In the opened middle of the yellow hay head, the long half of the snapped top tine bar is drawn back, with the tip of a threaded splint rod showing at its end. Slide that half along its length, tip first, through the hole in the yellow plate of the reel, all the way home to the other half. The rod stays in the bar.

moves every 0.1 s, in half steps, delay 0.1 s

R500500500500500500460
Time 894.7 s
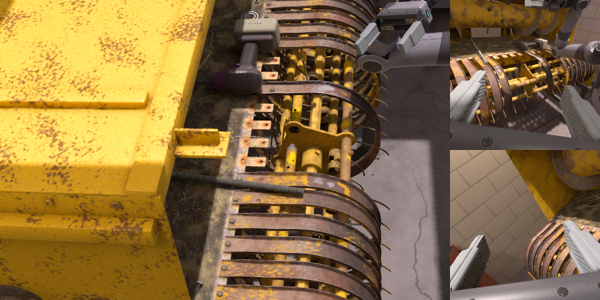C546 R551739537440507420427537558094e560797608 L627769463429507570571508570094e718813437

R494512502506500501500
R486530505515498504500
R477552510525496506500
R471568512532494509500
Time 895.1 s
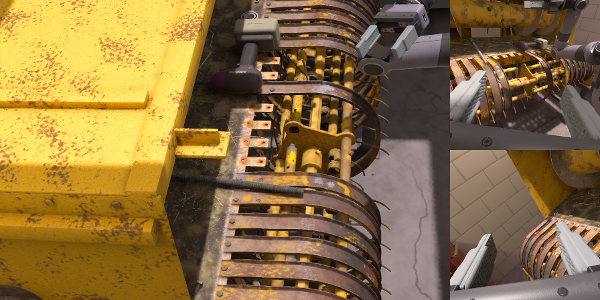C546 R548744538441514420425529560054e561802607 L627769463429507570571508570094e718813437

R467576513534494509500
R465578514536494508500
R466578515536494508500
R466576515537494509500
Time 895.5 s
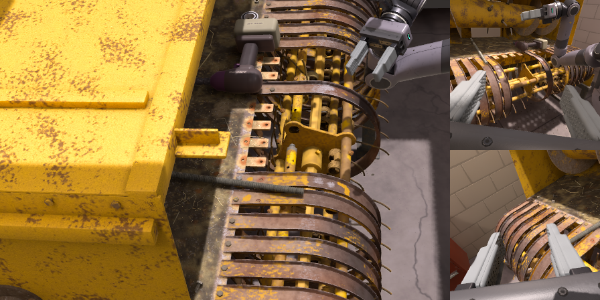C546 R541761541444530423421509561054e566812606 L627769463429507570571508570094e718813437

R465576517537494509500
R465576517537494509500
R465576514537494509500
R465576514536494511500
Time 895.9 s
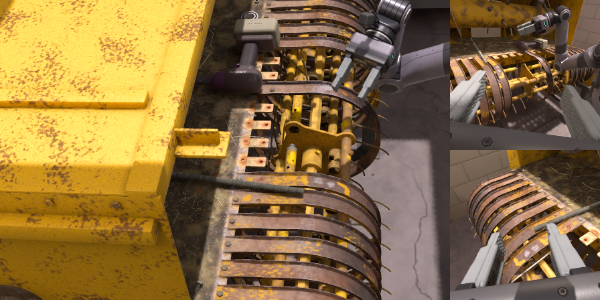C546 R534777545445546431419487556054e571818610 L627769463429507570571508570094e718813437

R465576514534494509500
R464574515536494508500
R464574515537494509500
R465574514537494509500
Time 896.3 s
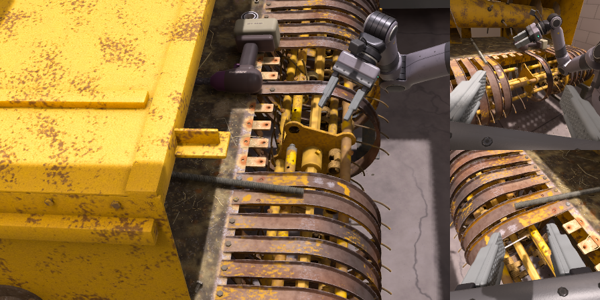C546 R526793548444559442417468546054e576820614 L627769463429507570571508570094e718813437

R465574514537494509500
R462572513537494509500
R462572513536494511500
R464572512534494509500
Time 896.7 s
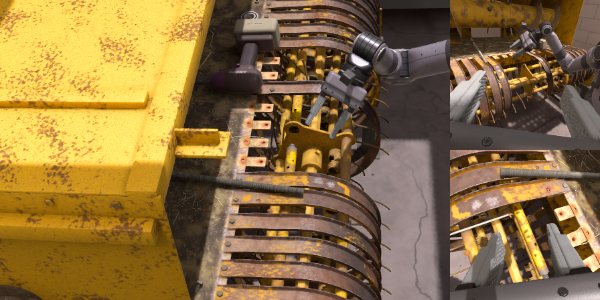C546 R518809551442569457419451531054e579819619 L627769463429507570571508570094e718813437

R464568509534494509500
R466562508532496509500
R472552506526496508500
R478540504519496505500e494494499
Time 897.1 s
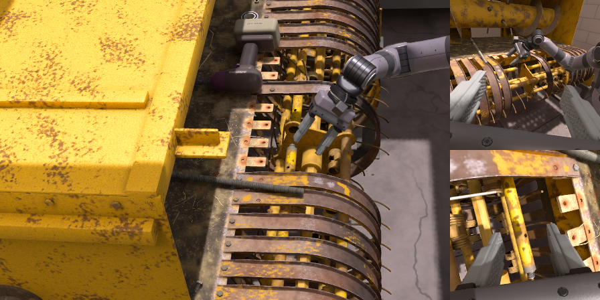C546 R511822552439574471421441516054e578816622 L627769463429507570571508570094e718813437

R487524502512498503500
hold
R500500500
hold
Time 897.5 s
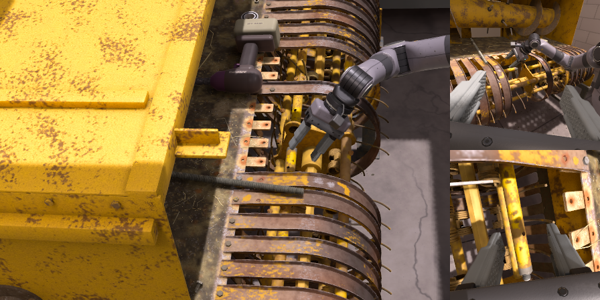C546 R510825553438574475422439512054e578816622 L627769463429507570571508570094e718814436

hold
R493516498
R483542498
R471566495
R463578491
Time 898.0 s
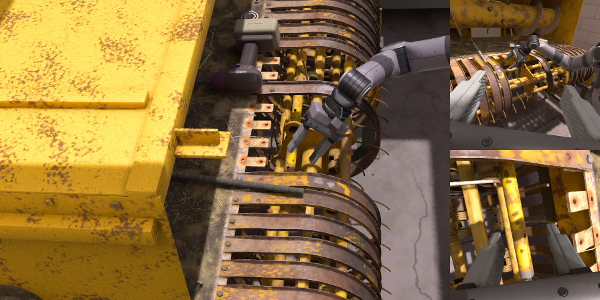C546 R507831552438575475422439512054e579818621 L627769463429507570571508570094e718814436

R460574487
R462562486500498500460
R469544489500498500460e496514475
R478528491500500500460e498512481
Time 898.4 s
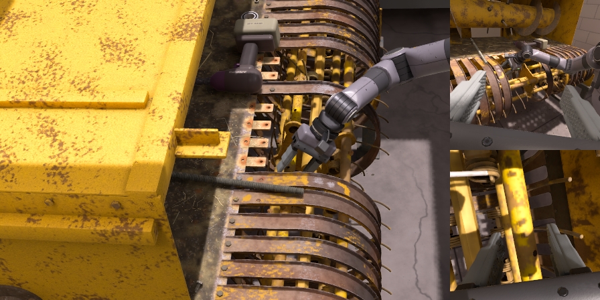C546 R499845549439575474421439511054e578821617 L627769463429507570571508570094e718813436

R488514494500500500460
R493508498500500500471
hold
hold
hold
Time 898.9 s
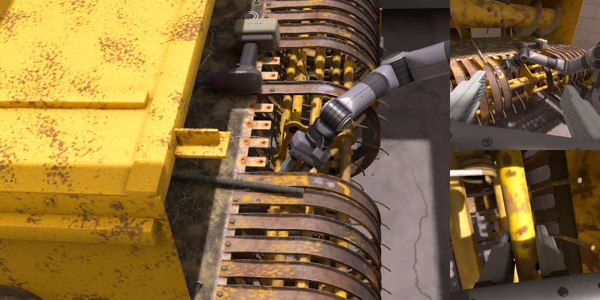C546 R498847549439575474421439511029e578821616 L628769463429507570571508570094e719813437

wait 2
R498504511
R502500526
R507500550
R510500576503502500500
R511500587
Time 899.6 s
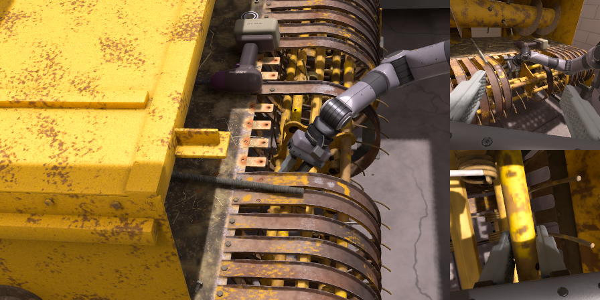C546 R498847552439574472421439511029e581820621 L627769463429507570571508570094e718813437

R511500584
R509500578
R509500571
R507500562
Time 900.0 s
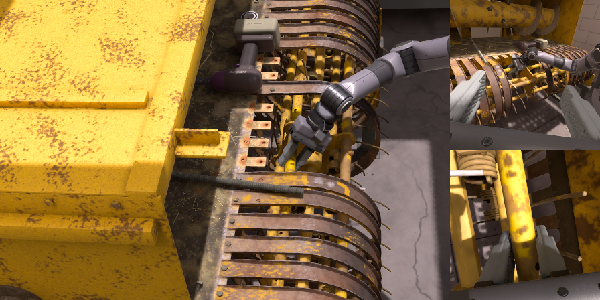C546 R500847565439574471421439511029e587820628 L627769463429507570571508570094e718813437

R505500554
R505500546
R505500544
R505500539
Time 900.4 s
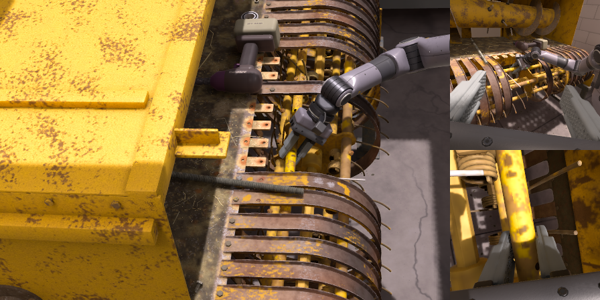C546 R501847569439574471421439511029e590820630 L627769463429507570571508570094e718813437

R505500536
R504500532
hold
hold
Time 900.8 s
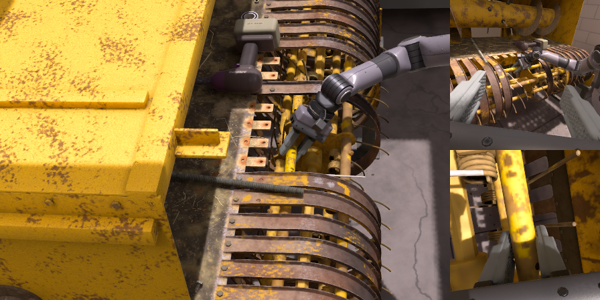C546 R501847571439574471421439511029e591820630 L627769463429507570571508570094e718813437

R502500519
R501500512506504501511
R502500509
hold
hold
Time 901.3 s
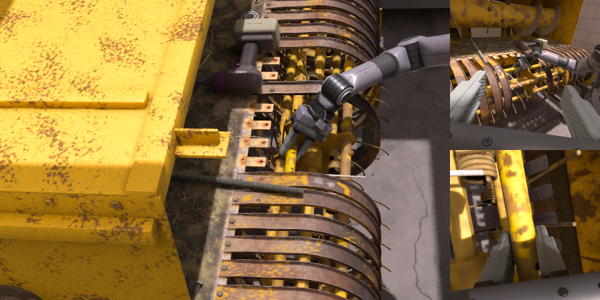C546 R501847571439574473421439511029e590820630 L627769463429507570571508570094e718813437

hold
hold
R500496500
R509488498
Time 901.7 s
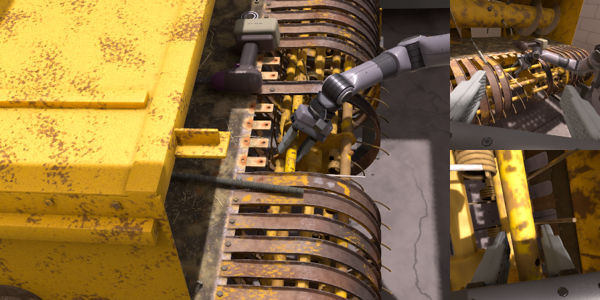C546 R501847572438574474422439511040e591820630 L627769463429507570571508570094e718813437

R518474497
R528454497
R534438495500500500519
R535424493
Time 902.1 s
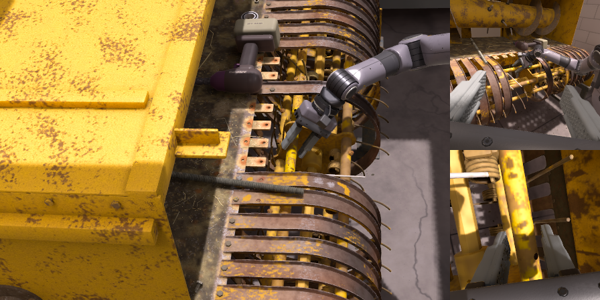C546 R506840572438574474422439511040e592819632 L627769463429507570571508570094e718813437

R532418493499500498539
R528414494
R522412496500500500514
R515424496
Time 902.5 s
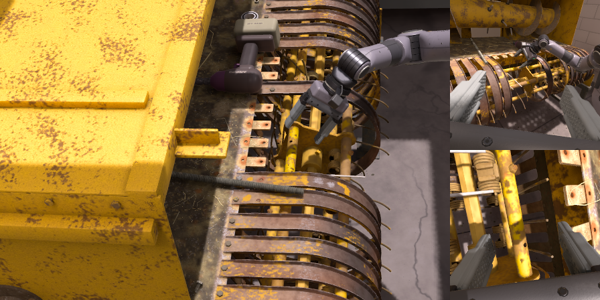C546 R512822570438574474422439511092e588814632 L627769463429507570571508570094e718813437

R510442497
R504468499
hold
hold
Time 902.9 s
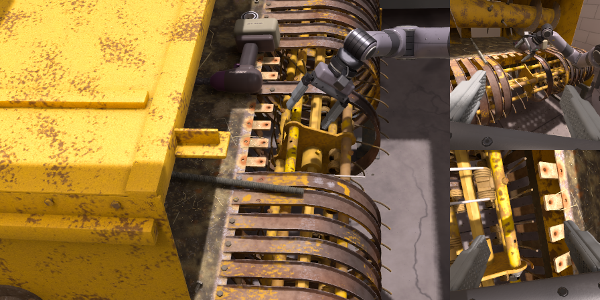C546 R514812570438574474422439511093e584811632 L627769463429507570571508570094e718813437

hold
hold
hold
hold
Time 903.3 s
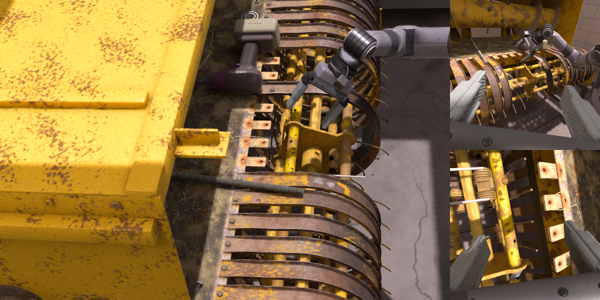C546 R514812570438574474422439511093e584811632 L627769463429507570571508570094e718813437

hold
hold
hold
hold
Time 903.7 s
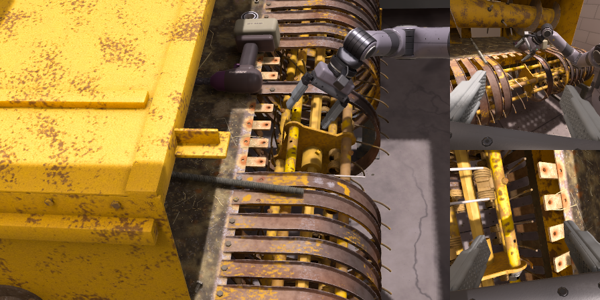C546 R514812570438574474422439511093e584811632 L627769463429507570571508570094e718813437

done
